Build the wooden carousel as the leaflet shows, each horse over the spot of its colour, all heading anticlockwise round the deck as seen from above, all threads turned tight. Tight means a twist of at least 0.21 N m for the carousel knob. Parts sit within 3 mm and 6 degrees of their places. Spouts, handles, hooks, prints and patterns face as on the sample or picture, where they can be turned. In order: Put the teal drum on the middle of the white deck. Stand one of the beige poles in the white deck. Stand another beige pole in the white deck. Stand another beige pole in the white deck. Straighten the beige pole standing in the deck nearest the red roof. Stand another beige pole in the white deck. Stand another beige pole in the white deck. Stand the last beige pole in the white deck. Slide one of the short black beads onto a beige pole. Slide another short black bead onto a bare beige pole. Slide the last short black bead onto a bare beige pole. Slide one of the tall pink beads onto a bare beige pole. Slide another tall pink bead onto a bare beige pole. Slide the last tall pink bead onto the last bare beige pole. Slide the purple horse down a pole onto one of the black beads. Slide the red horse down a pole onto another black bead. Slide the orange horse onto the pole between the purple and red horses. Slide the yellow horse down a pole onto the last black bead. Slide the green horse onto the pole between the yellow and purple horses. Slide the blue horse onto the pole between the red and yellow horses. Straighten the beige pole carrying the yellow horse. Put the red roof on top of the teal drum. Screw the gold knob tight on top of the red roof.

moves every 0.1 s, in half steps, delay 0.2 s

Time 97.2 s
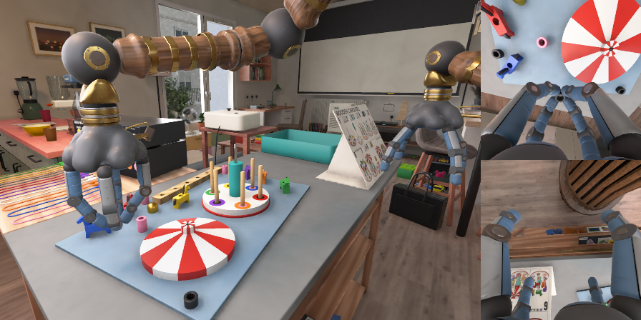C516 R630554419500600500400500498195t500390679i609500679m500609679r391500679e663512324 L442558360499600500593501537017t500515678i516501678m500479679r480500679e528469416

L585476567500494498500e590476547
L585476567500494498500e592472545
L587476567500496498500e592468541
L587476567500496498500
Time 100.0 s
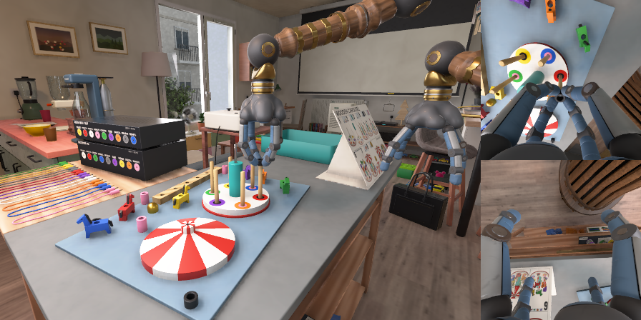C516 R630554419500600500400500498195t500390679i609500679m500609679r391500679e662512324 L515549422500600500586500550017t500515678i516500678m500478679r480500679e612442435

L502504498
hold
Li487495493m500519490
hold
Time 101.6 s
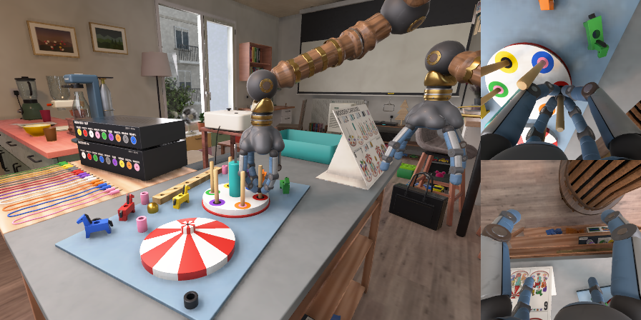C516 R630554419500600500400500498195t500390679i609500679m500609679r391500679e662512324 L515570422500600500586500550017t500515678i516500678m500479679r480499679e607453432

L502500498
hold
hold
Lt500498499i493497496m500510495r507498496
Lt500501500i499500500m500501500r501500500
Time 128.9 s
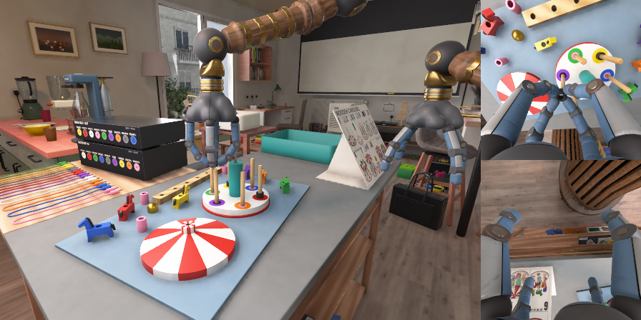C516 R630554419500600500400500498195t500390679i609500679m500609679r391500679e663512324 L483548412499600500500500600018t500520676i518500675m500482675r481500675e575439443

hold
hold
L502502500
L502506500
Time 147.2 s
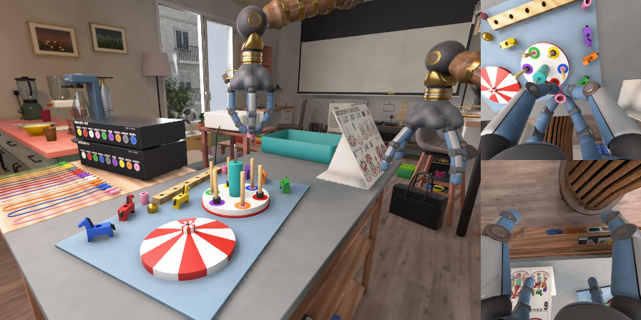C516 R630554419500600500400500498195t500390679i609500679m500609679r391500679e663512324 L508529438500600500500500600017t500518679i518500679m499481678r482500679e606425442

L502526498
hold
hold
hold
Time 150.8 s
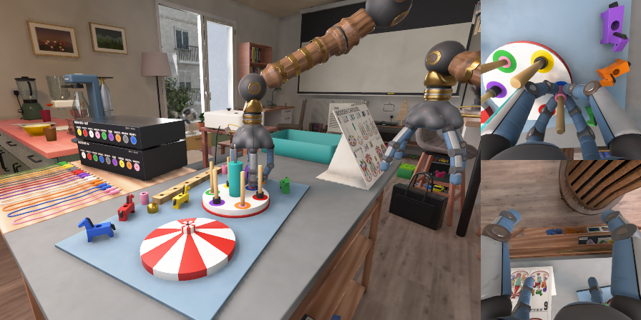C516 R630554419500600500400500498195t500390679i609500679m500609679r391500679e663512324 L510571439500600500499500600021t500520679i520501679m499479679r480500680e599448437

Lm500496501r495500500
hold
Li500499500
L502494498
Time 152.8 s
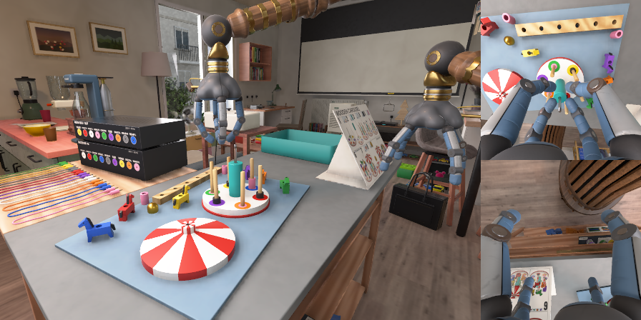C516 R630554419500600500400500498195t500390679i609500679m500609679r391500679e663512324 L482536433500600500477500597032t500526679i526500679m500474679r473500679e582428446

L403520476502476502500
L401520478500476502500
L401522478500476502500
L403524478502476502500e403516470
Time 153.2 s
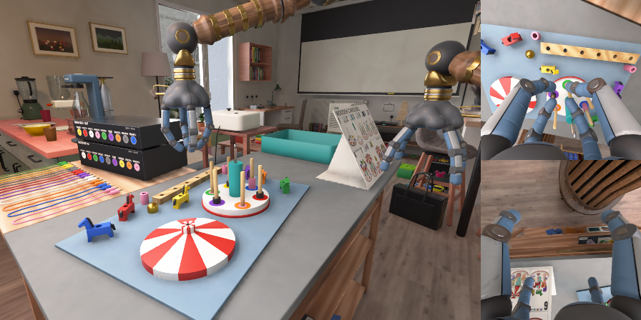C516 R630554419500600500400500498195t500390679i609500679m500609679r391500679e663512324 L460541429501600500459501591032t500526679i526500679m500474679r473500679e559432444

L405526480502476502500e401516464
L413542481502480502500e410530455
L427562483502482504500e420542451
L452578488502488504500e440550452
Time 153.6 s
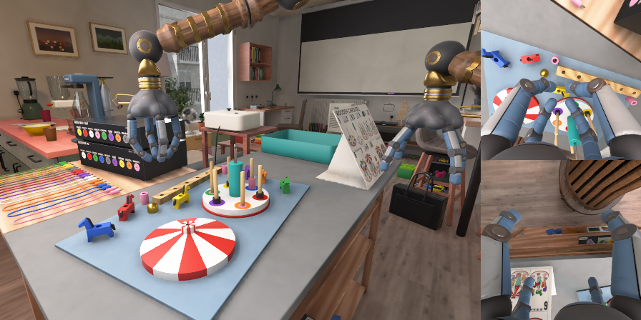C516 R630554419500600500400500498195t500390679i609500679m500609679r391500679e663512324 L438547424501600499444501583032t500526679i526500679m500474679r473500679e536436437

L474586493502494502500e458556454
L492572496e475546465
L500548500502498504500e489530478
L504522502
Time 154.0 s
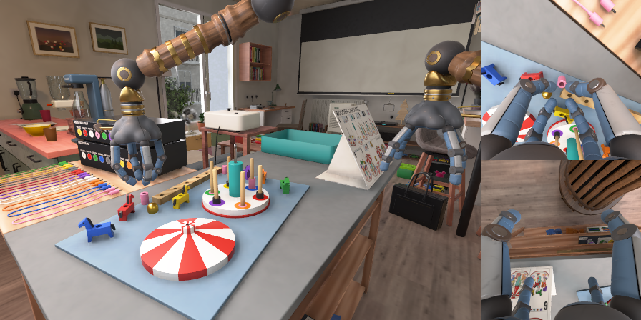C516 R630554419500600500400500498195t500390679i609500679m500609679r391500679e663512324 L428565422501600499437501578032t500526679i526500679m500474679r473500679e522446426

L504504498500500502500
hold
L502498500
L502500500
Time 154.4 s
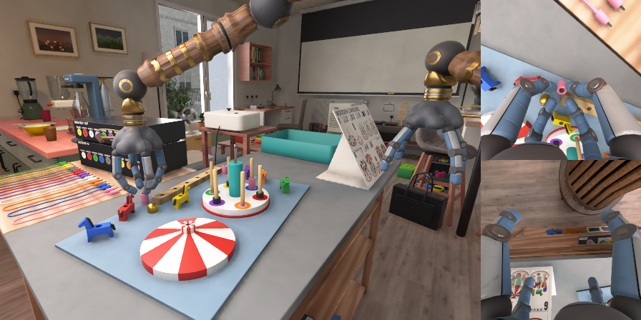C516 R630554419500600500400500498195t500390679i609500679m500609679r391500679e663511324 L428570422500600500437500577032t500526679i526500679m500474679r473500679e521450424

L502510500500498500500
L502522500500496500500
L502526498
L504522498
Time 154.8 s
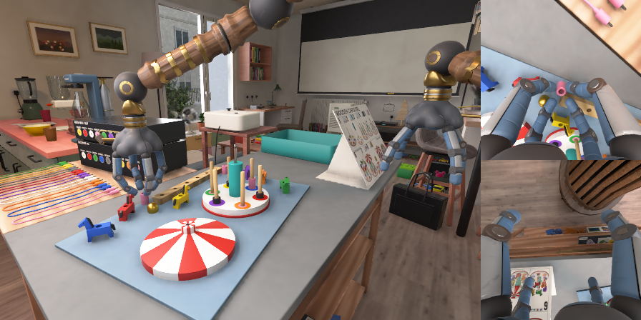C516 R630554419500600500400500498195t500390679i609500679m500609679r391500679e663511324 L428572423500600500436500577032t500526679i526500679m500474679r473500679e521451423

L504512498
Lr500499500
hold
hold
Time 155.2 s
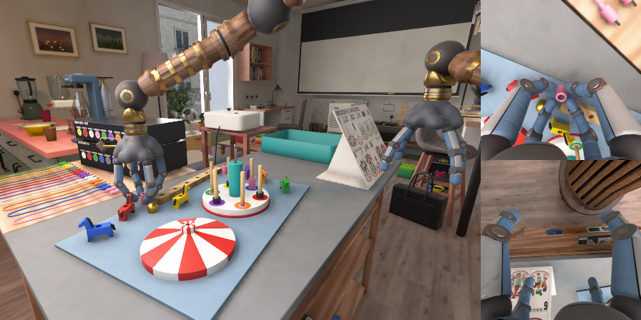C516 R630554419500600500400500498195t500390679i609500679m500609679r391500679e663511324 L428576423500600500435500576032t500526679i526500679m500474679r474501678e520454421

Lt500495500i494500500m500505500r504498501
hold
Lt500495500i494500500m500505500
Lt500494500i493500500m500505500r506499500
Lt500495500i494500500m500505500r506499500
Lt500494500i493500500m500506500r506499500
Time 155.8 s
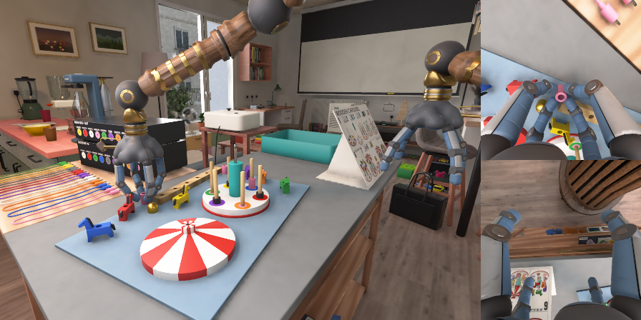C516 R630554419500600500400500498195t500390679i609500679m500609679r391500679e663511324 L428576423500600500435500576024t500521679i521500679m500478679r478501679e520454421

Lt500497498i495500497m500505497r505500497
L502498498500498500500t500493496i489500493m501510494r510500494
Lt500490493i484500489m501516490r515500490
Li484500490r516500491
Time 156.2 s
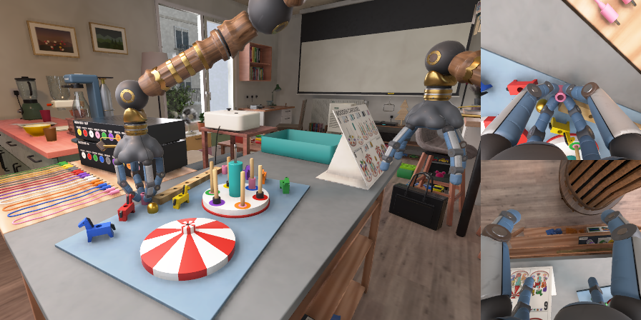C516 R630554419500600500400500498195t500390679i609500679m500609679r391500679e663511324 L428576423500600500435500576019t500518680i518500681m499480681r480500681e520454421

L502488498r515500491
L502472498
L504448500e509470522
L510426500e515458531
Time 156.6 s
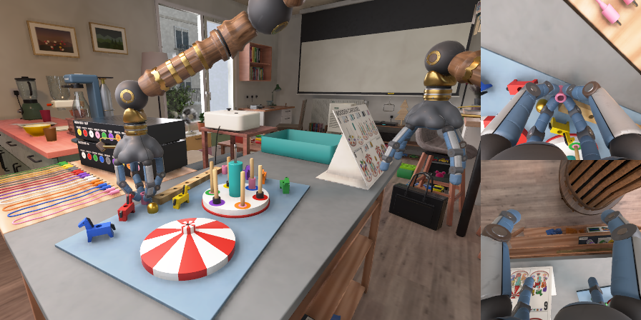C516 R630554419500600500400500498195t500390679i609500679m500609679r391500679e663511324 L428575422500600500435500576017t500517679i517500679m500481679r481500679e520454421

L522416501500502500500e531452539
L540418505500506500500e546456542
L560428508500506500500e560462544
L576442511498508498500e572468541
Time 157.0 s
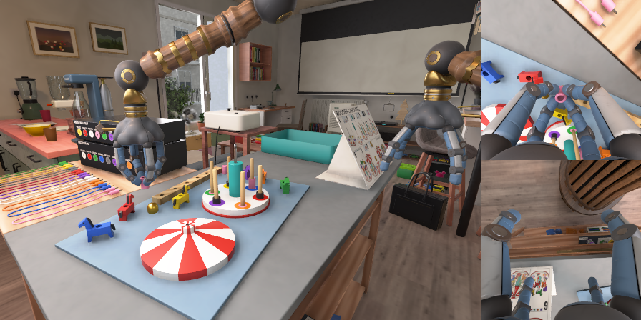C516 R630554419500600500400500498195t500390679i609500679m500609679r391500679e663512324 L430562423499600500435499576017t500517679i517500679m500481679r481500679e525445428

L589458513498508498500e582472539
L595468514498510498500
L597472514500510498500i485498492m500515492r514501493
L599476512500510498500e587482523
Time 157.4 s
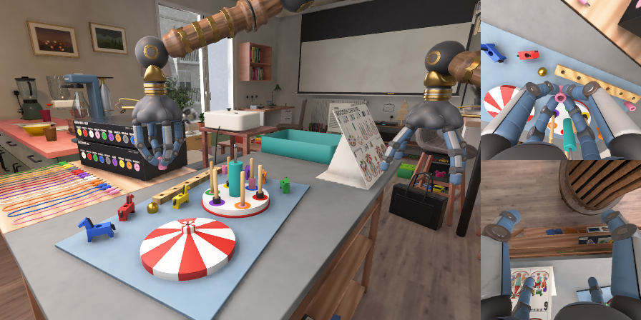C516 R630554419500600500400500498195t500390679i609500679m500609679r391500679e663512324 L446549426499600500440499580017t500517679i517500679m500481679r481500679e542437438

L595478512498510498500e585480519
L589480513498508498500e579484513
L572492509500506498500e564490508
L550504508500506500500e542498502
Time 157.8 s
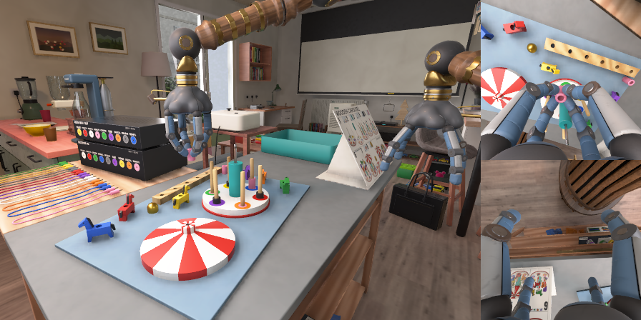C516 R630554419500600500400500498195t500390679i609500679m500609679r391500679e663512324 L464544429499600501445499584017t500517679i517500679m499481679r481500679e562432444

L528508503
L512504500
L504500498500500498500
hold
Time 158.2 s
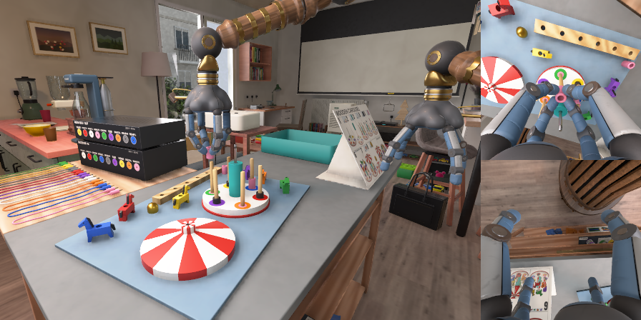C516 R630554419500600500400500498195t500390679i609500679m500609679r391500679e663512324 L478543431499600500449499586017t500517679i517500679m499481679r481500679e573431445

hold
L504500500
L504504500
L502508500
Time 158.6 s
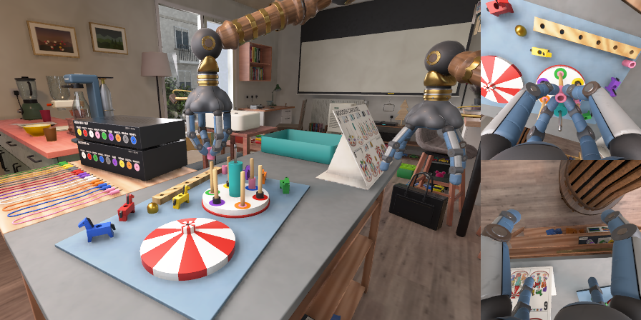C516 R630554419500600500400500498195t500390679i609500679m500609679r391500679e663512324 L478544431500600500450500586017t500517679i517500679m499481679r481500679e573431445

L502508498
L502508498
L502508498
L502504498m502515492r515501492
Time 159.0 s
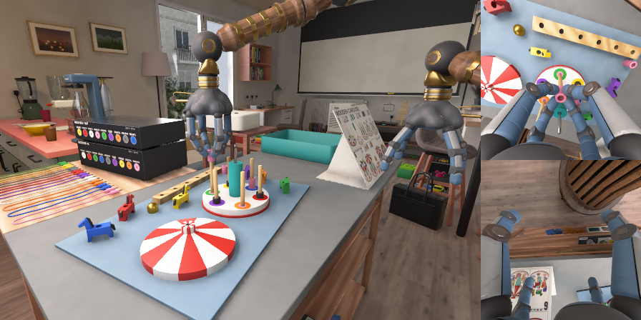C516 R630554419500600500400500498195t500390679i609500679m500609679r391500679e663512324 L478546431500600500449500586017t500517679i517500679m499481679r481500679e573432445

hold
hold
L502508496
L500520492
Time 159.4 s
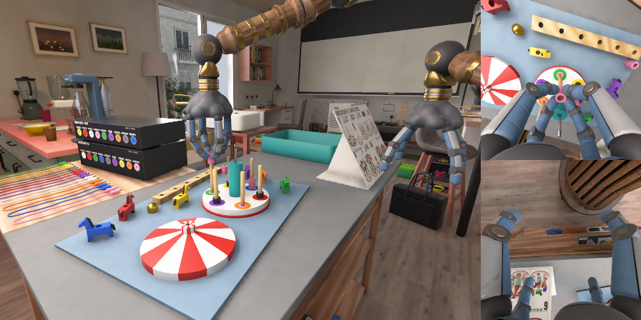C516 R630554419500600500400500498195t500390679i609500679m500609679r391500679e663512324 L478547431500600500449500586017t500517679i517500679m500481679r481500679e573433445

L500536492
L500548496
L502556498
L502560498e486534489
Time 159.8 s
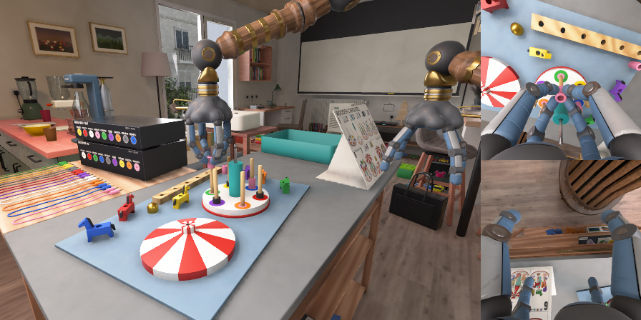C516 R630554419500600500400500498195t500390679i609500679m500609679r391500679e663512324 L478552431500600500449500586017t500517679i517500679m500481679r481500679e571437444

L502558498e486530489
L502550498
L502534498
L502520498
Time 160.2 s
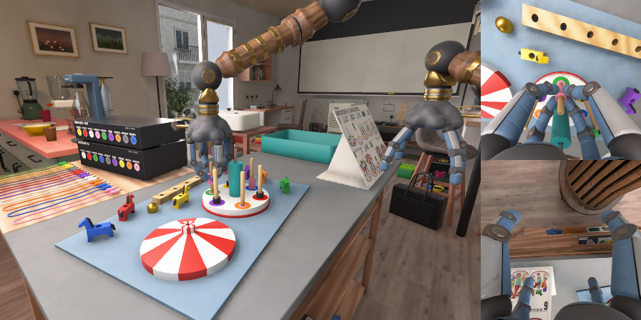C516 R630554419500600500400500498195t500390679i609500679m500609679r391500679e663512324 L478565431500600500449500586017t500517679i517500679m500481679r481500679e569444441

L502508498
hold
hold
Lt500493496i489498494m501512494r511501494
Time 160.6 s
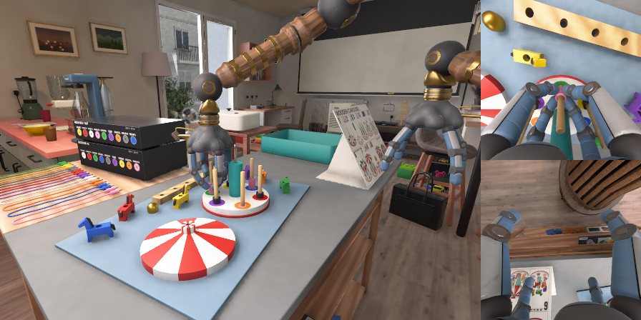C516 R630554419500600500400500498195t500390679i609500679m500609679r391500679e663512324 L478571431500600500450500586017t500517679i517500679m500481679r481500679e568448440

Lt500498499i496499498m500504498r504500498
Lt500501500i501500500m500499500r499500500
Lt500501500i501500500m500499500r499500500
Lt500502500i502500500m500498500r498500500
Lt500502500i502500500m500498500r498500500
Lt500506500i507500500m500494500r495500500
Lt500506500r494500500
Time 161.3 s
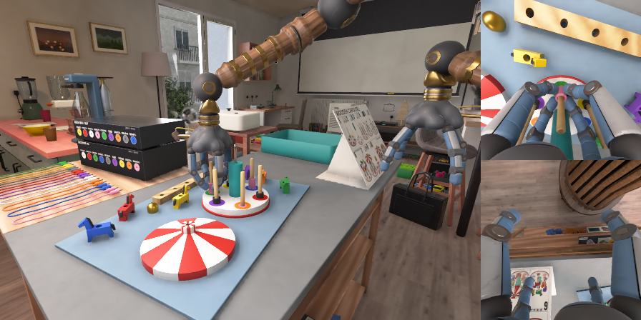C516 R630554419500600500400500498195t500390679i609500679m500609679r391500679e663512324 L478571431500600500449500586022t500520679i519500679m499479679r478500679e568448440

Lm501497500r496500500
hold
hold
L504492498
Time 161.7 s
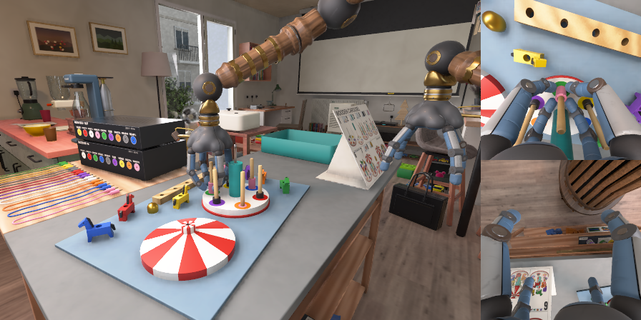C516 R630554419500600500400500498195t500390679i609500679m500609679r391500679e663512324 L478571430500600500449500586033t500526679i526500679m500474679r473500679e568448440

L506486498
L506470498
L504454498
L502428500
L502410502e511444520
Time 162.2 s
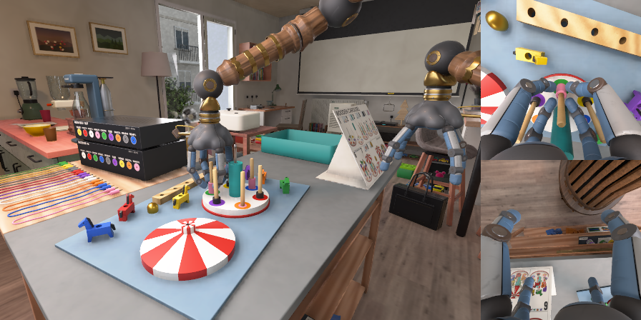C516 R630554419500600500400500498195t500390679i609500679m500609679r391500679e663512324 L479569430500600500449500586033t500526679i526500679m500474679r473500679e569446440

L505408516
L505422536
L508464566
L511506590
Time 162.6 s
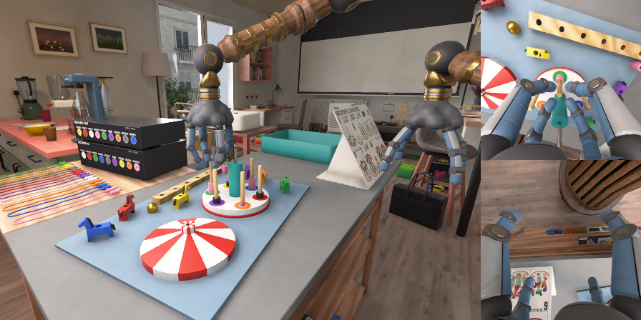C516 R630554419500600500400500498195t500390679i609500679m500609679r391500679e663512324 L479551432499600501449499586032t500526679i526500679m500474679r473500679e573435444

L514528604e498508498
L512530606
L514530604
L514530602
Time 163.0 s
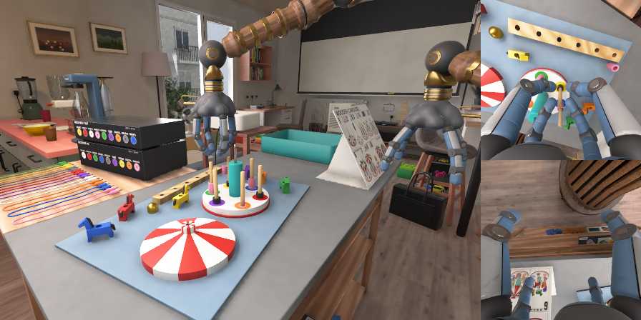C516 R630554419500600500400500498195t500390679i609500679m500609679r391500679e663512324 L481549450500600500449500586032t500526679i526500679m500474679r473500679e575433445

L514528602e474524493
L514532600e464524491
L513540590e459536486
L511546574e453540482
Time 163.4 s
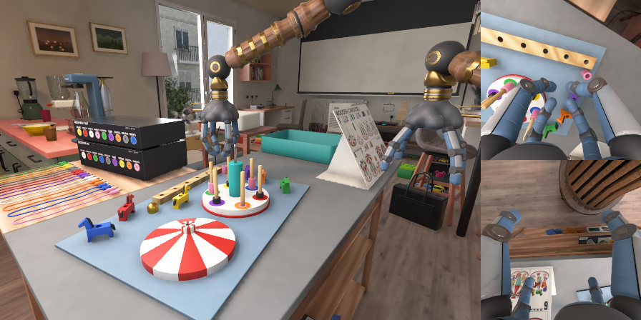C516 R630554419500600500400500498195t500390679i609500679m500609679r391500679e663512324 L483556473500600499449501586032t500526679i526500679m500474679r473500679e571438443

L508548544e457538482
L503542518e467532483
L502524502
hold
